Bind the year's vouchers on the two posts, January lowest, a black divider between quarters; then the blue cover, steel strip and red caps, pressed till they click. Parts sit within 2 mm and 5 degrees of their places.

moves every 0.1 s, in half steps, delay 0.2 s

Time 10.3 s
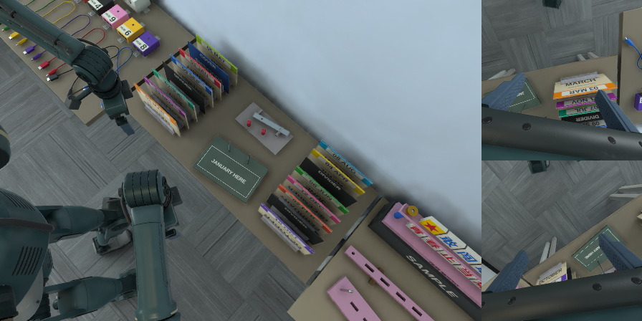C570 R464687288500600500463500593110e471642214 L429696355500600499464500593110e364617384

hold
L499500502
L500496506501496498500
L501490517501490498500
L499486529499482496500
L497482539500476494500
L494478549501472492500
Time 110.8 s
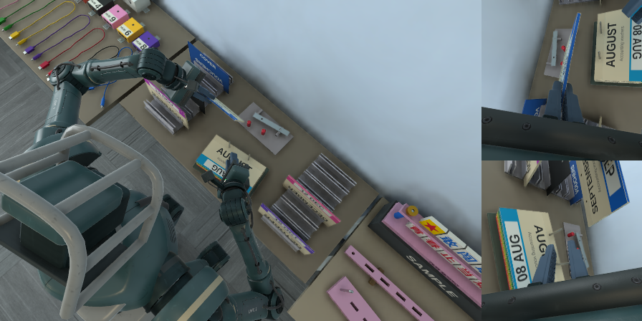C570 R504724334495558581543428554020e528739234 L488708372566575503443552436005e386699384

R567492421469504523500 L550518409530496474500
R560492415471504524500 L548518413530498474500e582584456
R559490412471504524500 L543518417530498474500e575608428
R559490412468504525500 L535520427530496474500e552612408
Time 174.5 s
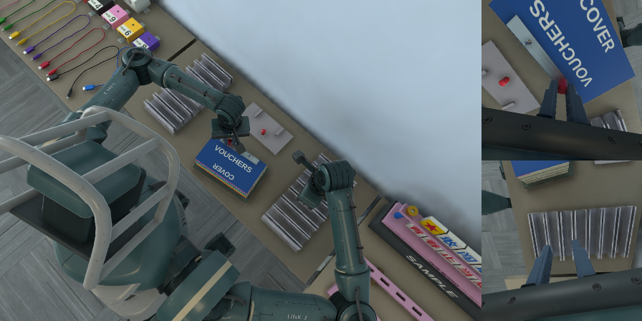C570 R553715306492600504556501583031e566683232 L500735352500600500401500490014e437690391

L500532500
hold
hold
hold
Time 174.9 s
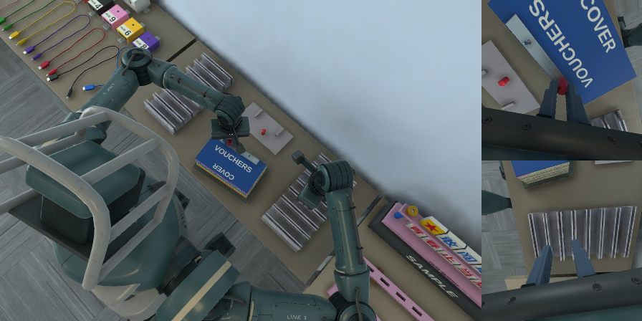C570 R553715306492600504556501583031e566683232 L500736352500600500401500490015e437691391

L500514500
L500504500499500502510
L500502500
hold
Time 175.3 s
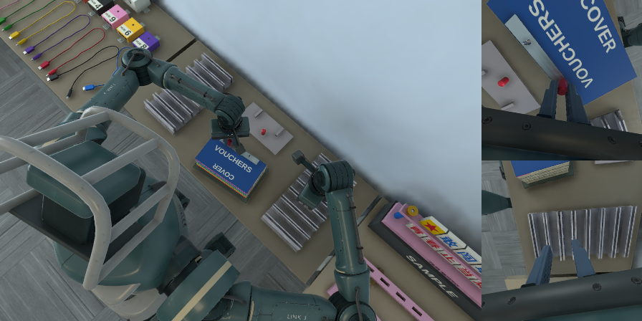C570 R553715306492600504556501583031e566683232 L500736352500600500401500490015e437691391

hold
L500496500
L500484500
L502472501500500500509
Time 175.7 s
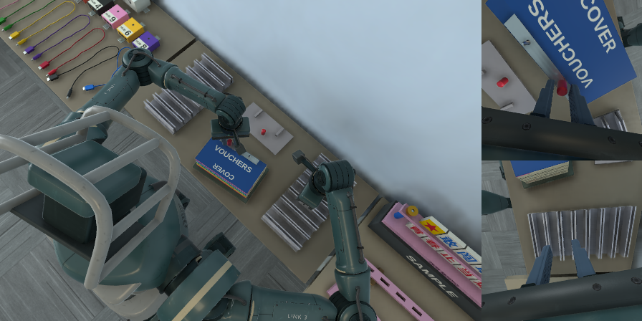C570 R553715306492600504557501582031e566683232 L500736352499600500401499490024e437691391

L509466505
L521466511
L542478525
L559492537e532480487
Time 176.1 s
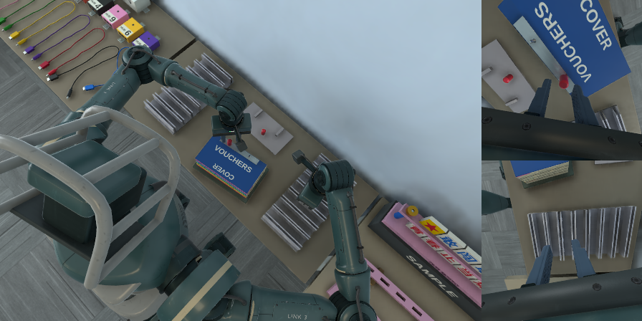C570 R553715306492600504556501583031e566683232 L502730353499600500401499490033e438688391

L569500544498500499500
L575502546
L575504546
L572506543
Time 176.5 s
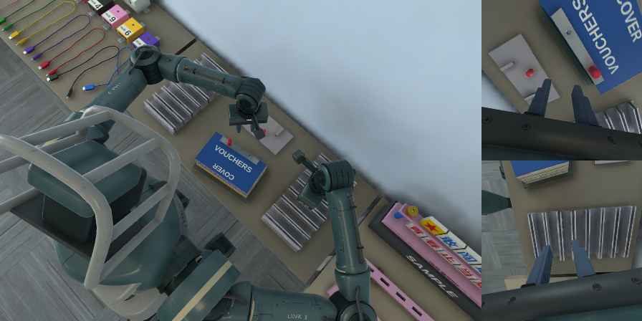C570 R553715306492600504556501583031e566683232 L515728361499600499401499490033e444685388

L557524536
L539546523
L521564513
L507566504
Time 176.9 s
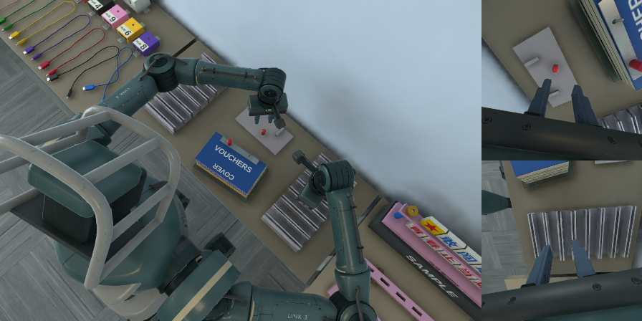C570 R553715306492600504556501583031e566683232 L529732370499600499401499490033e454684382

L500556500
L500538500
L500518500
L500506500
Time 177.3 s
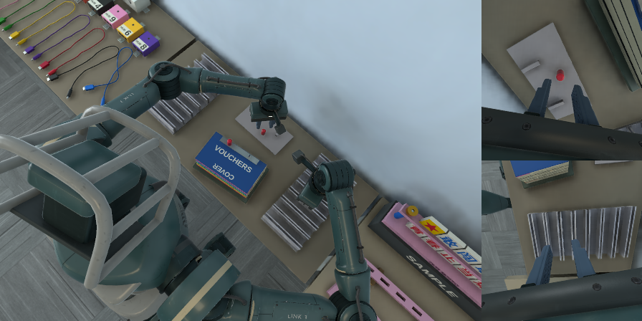C570 R553715306492600504556501583031e566683232 L530744371499600499401499490033e456690379

hold
hold
L500508500
L500518500501498498500e497502501
L500532500
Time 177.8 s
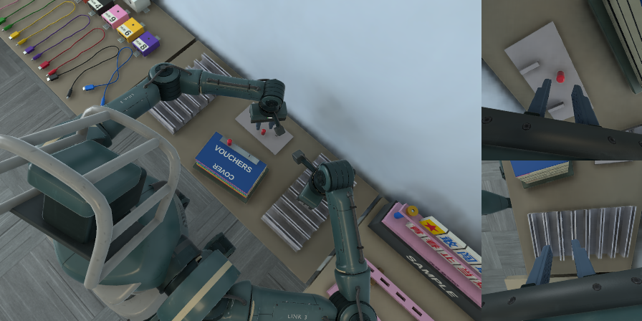C570 R553715306492600504556501583031e566683232 L530746371500600499401500490033e456691379

L500540500
L500536500
L502524501
L500512500
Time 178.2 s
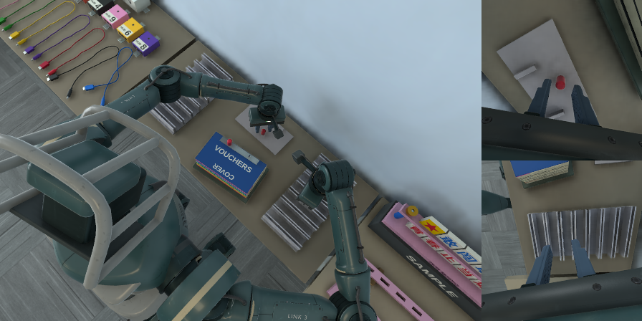C570 R553715306492600504556501583031e566682232 L530753371500600499401500489033e455693378

L500504500
hold
L500500500500500500467
hold
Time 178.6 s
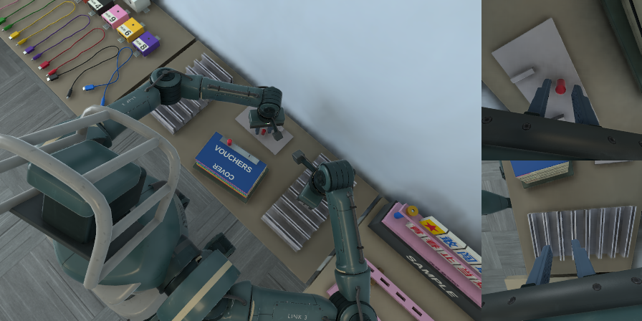C570 R553715306492600504556501583031e566682232 L530755371500600499401500489033e455695378

hold
hold
hold
hold
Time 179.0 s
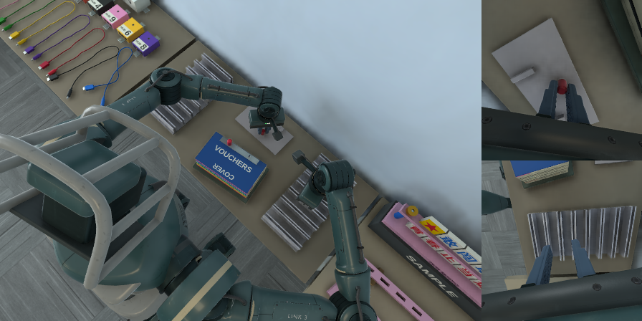C570 R553715306492600504556501583031e566682232 L530755371500600499401500489015e455695378

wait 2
L500488500
L500474500
L500452500
L500434500
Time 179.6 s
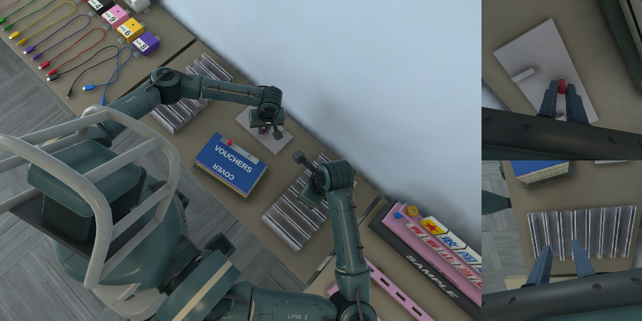C570 R553715306492600504556501583031e566682232 L530753371501600499401500489015e455695378

L499422497
L495420490e499458510
L487426475e496460511
L480436458
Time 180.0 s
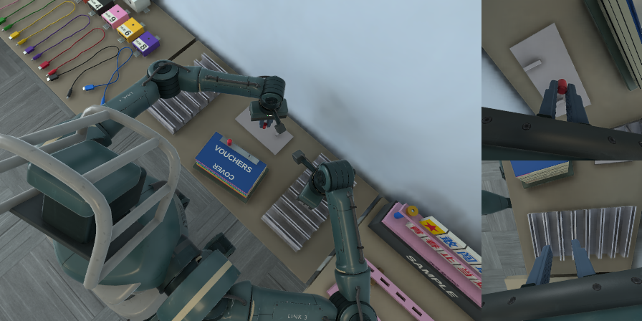C570 R553715306492600504556501583031e566682232 L530739370501600499401501489015e455689380

L472458444
L469478437
L467494434499500502500
L467498434
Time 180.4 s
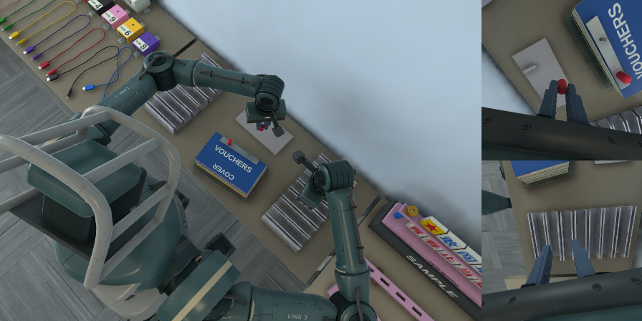C570 R553715306492600504556501583031e566682232 L525727360501600500401501489015e454683382

L469500435
L471500442
L479502455
L488502473
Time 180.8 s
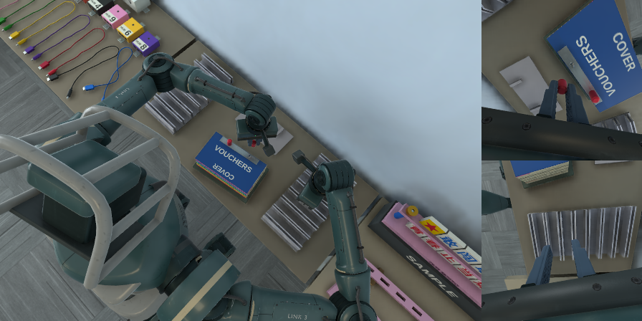C570 R553715306492600504556501583031e566682232 L518727346500600500401500489015e453685382

L494500487
hold
hold
hold
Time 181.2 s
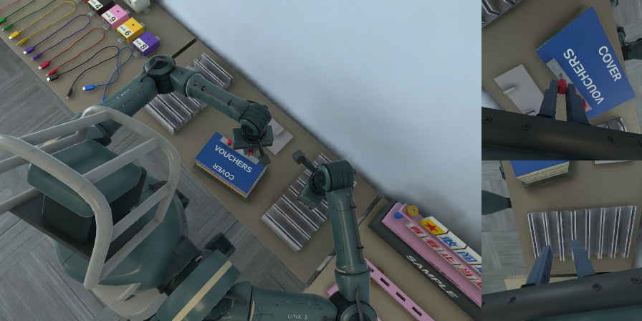C570 R553715306492600504556501583031e566682232 L516727341500600499401500489015e454686381

L504504501500502500500
L506508502
L504514501e500498500
L502518501
L500518500
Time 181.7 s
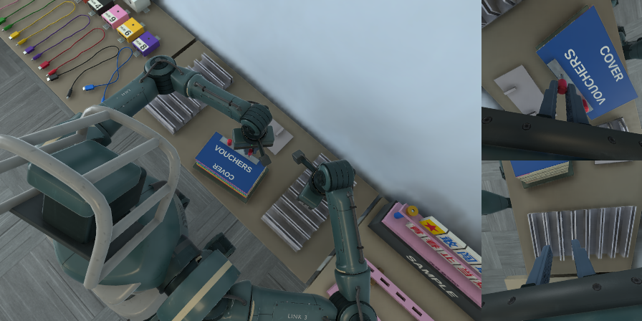C570 R553715306492600504556501583031e566682232 L516728341500600499401500490015e454686381

L500520500
L500520500
L499520502
L499520502
